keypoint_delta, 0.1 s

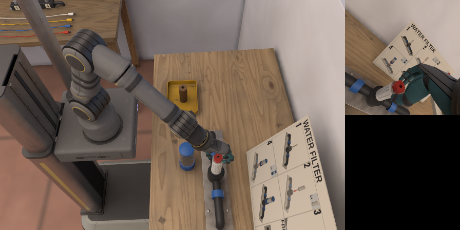R 89 878 417, -2 100 -1, 98 1 -19, 34, tips 13 16 105, 18 62 105, 3 63 105. Base. Camera 1053, -5 83 55, 100 6 0

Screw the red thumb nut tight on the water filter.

R500499499509501478498499526t500500500i500500500m500500500
